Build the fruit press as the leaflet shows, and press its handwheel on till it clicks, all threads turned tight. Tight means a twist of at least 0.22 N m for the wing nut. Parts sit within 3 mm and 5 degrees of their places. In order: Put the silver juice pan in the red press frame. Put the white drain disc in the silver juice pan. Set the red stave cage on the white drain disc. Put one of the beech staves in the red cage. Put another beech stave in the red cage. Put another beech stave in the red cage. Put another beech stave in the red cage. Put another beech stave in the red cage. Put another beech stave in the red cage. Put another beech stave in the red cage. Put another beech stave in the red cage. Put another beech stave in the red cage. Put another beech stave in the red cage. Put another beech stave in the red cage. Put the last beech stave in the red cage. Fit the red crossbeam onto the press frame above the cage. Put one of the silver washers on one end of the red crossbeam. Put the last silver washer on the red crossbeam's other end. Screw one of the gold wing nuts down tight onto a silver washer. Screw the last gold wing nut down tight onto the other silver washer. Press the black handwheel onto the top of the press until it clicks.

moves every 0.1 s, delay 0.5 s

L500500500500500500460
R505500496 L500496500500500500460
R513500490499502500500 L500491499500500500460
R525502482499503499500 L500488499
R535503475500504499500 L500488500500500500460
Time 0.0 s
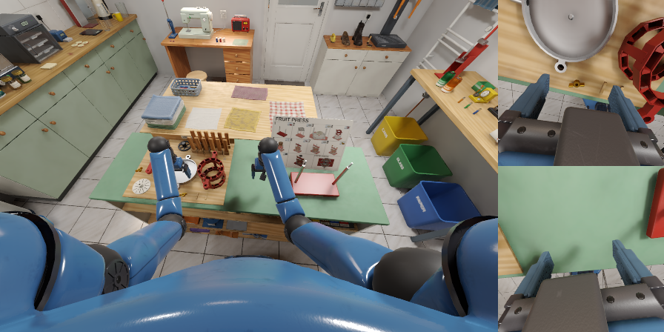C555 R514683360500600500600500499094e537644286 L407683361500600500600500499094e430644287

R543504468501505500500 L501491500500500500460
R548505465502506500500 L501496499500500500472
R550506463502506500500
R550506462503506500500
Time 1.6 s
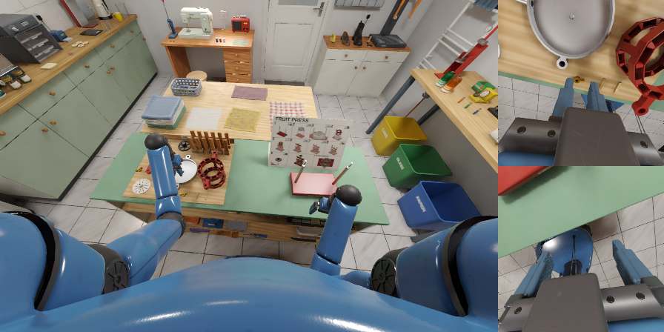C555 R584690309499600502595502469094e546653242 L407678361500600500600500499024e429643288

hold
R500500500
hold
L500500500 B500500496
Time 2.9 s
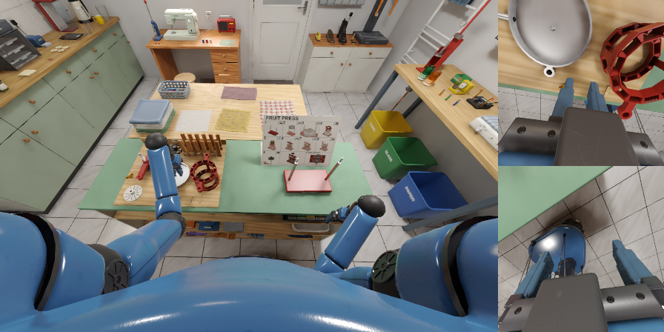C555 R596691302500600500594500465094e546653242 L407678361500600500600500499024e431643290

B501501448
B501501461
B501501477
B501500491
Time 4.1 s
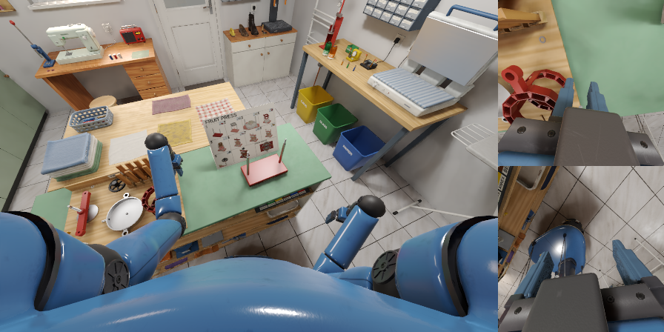C555 R596691302500600500594500465094e546653243 L407678361500600500600500499024e430643288

L454500487501523497500
L447501483501528495500
L444502481502532494500
L442503479503533494500
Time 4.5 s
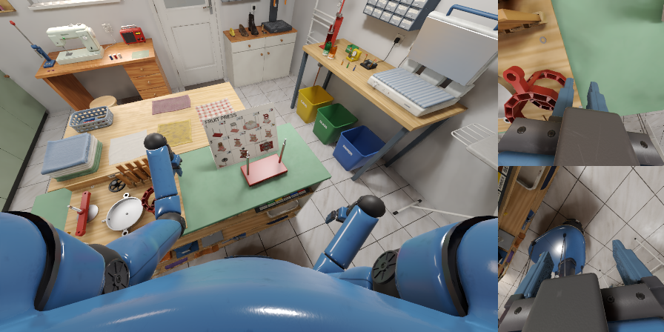C555 R596691302500600500594500465094e545653243 L404678360501600500600499493024e427643288

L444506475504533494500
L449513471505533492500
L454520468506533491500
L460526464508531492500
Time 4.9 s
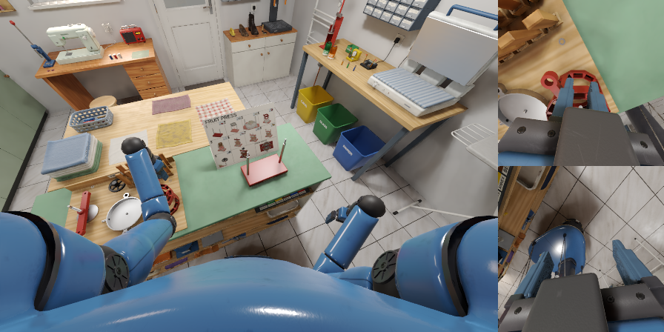C555 R596691302500600500594500465094e546653243 L384679354508600500590493458024e417641288

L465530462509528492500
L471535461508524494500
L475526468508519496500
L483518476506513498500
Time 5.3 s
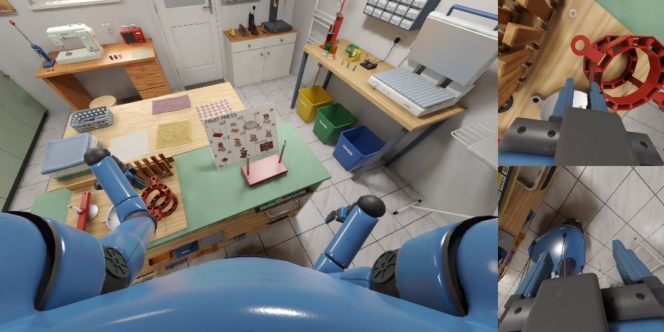C555 R596691302500600500594500465094e546653243 L360683343520598500558488419024e402635286

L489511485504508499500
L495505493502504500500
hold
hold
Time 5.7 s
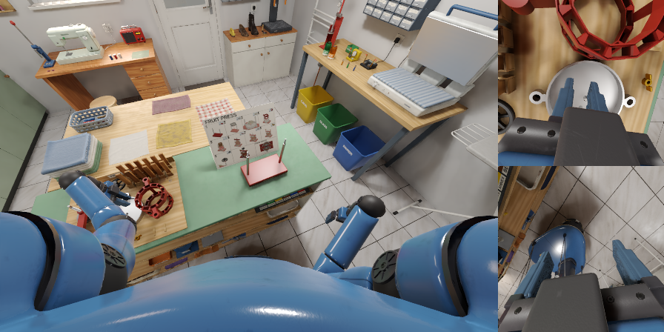C555 R596691302500600500594500465094e546653243 L346696327532595502521495402024e392631281

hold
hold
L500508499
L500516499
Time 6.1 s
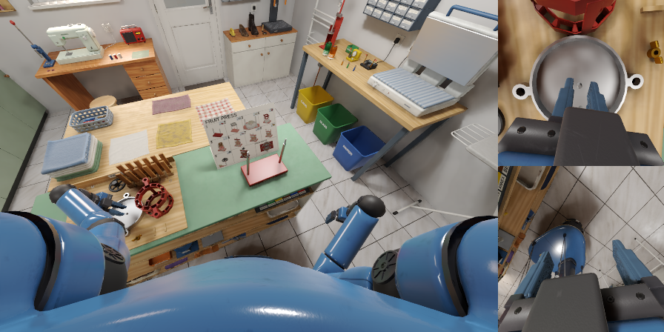C555 R596691302500600500594500465094e546653243 L341700321534594504510500401024e389630279

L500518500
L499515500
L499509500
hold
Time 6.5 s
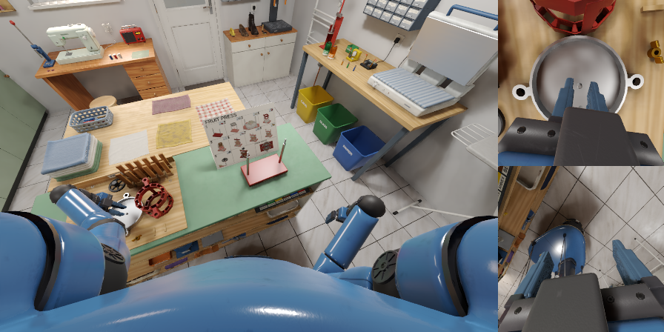C555 R596691302500600500594500465094e546653243 L341701321534594504511500401024e389630279

hold
L501499500500500500476
hold
L500500500
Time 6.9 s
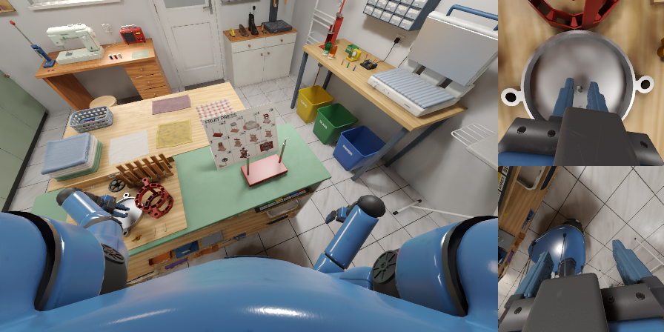C555 R596691302500600500594500465094e546653243 L341708321534594504511500401024e387628280

hold
hold
hold
hold
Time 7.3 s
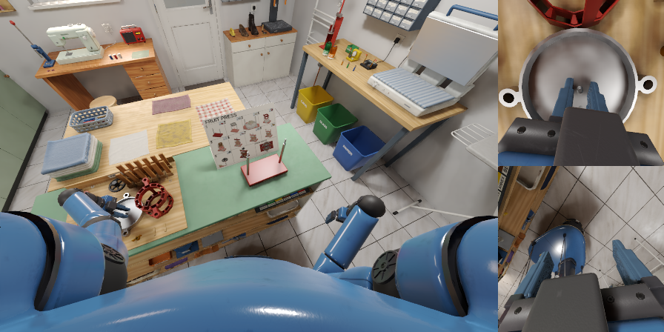C555 R596691302500600500594500465094e546653243 L341708321534594504511500401016e387628281

hold
L500492500
L500482500500499500500
L500470503500495500500
L501459506501490500500
L503452510501483501500
L506450514502478501500
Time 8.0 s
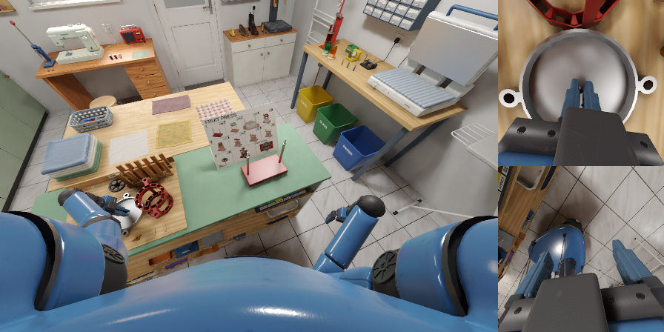C555 R596691302500600500594500465094e546653243 L341708321534594504511500401009e387628280

L512455518502478501500
L520461522503479501500
L531469529503481500500
L539476535502484500500
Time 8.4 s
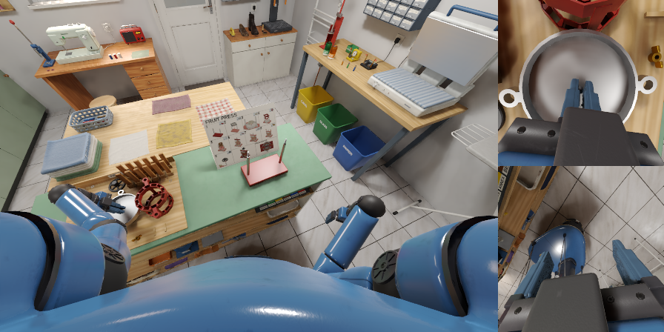C555 R596691302500600500594500465094e546653243 L342694323533594508522501402009e392633277

L544484540499489499500
L547489542498493497500
L548492541498495496500
L550493538497496497500
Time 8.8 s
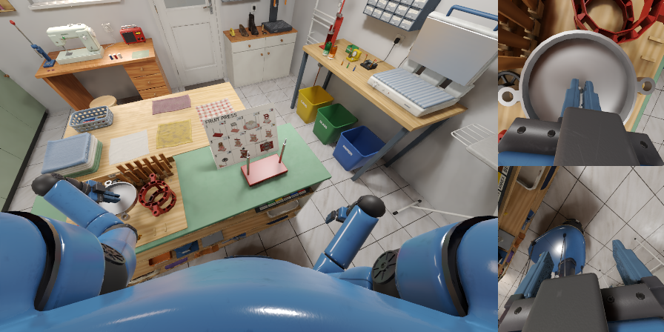C555 R596691302500600500594500465094e546653243 L348676331526594521553505415009e400638277

L552492534498494498500
L555490529499492499500
L557488524500491500500
L559487521502490501500
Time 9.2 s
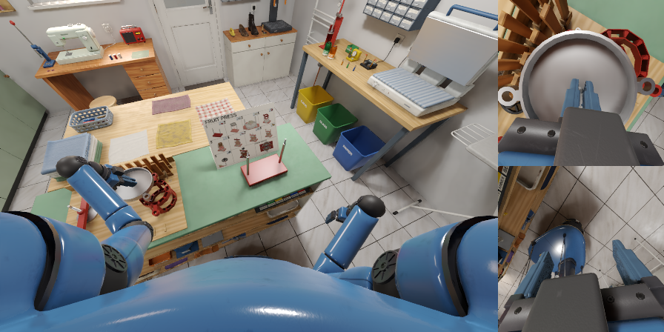C555 R596691302500600500594500465094e546653243 L368670349524594524566502424009e408640283

L559486517502489500500
L559485514501488500500
L559484514501488500500
L559483513501488500500
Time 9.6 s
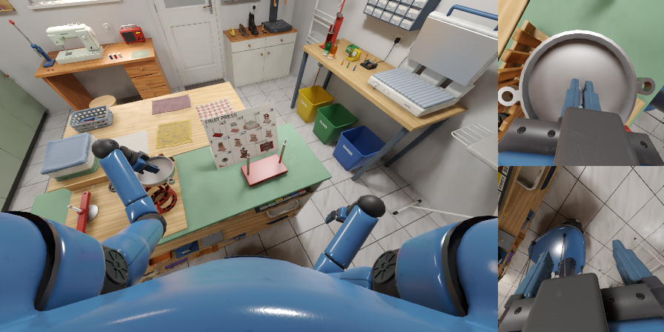C555 R596691302500600500594500465094e546653243 L392667363524594523573498432009e419641287

L559482512500489499500
L559481511500489499500
L559480511501489499500
L559480511501489498500
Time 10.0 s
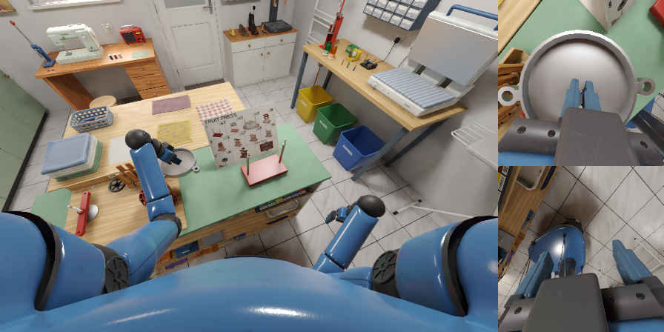C555 R596691302500600500594500465094e546653243 L417661371518594529584501446009e430644287

L559482510500488498500
L559484510500488499500
L560488510500489500500
L561492510500488500500
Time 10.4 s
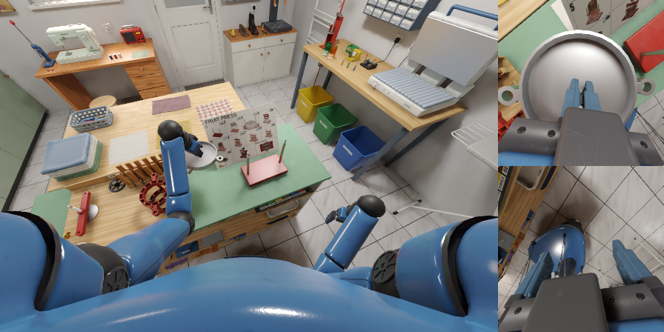C555 R596691302500600500594500465094e546653243 L444654376513594532592501462009e441642291

L562494510500487500500
L561495509500488500500
L558497508500488500500
L554500507500488500500
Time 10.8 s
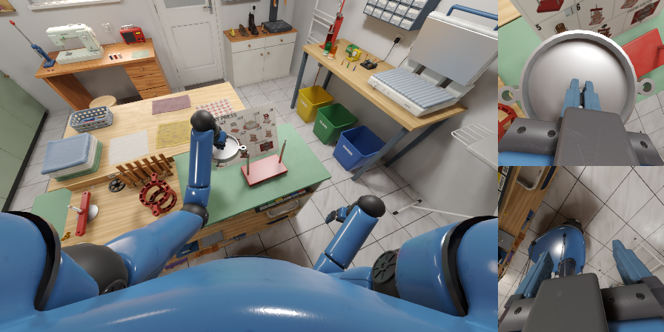C555 R596691302500600500594500465094e546653243 L467647380509594534597499477009e450639297

L545504506500490500500
L535507504500492500500
L523508503500495499500
L513506502500497499500
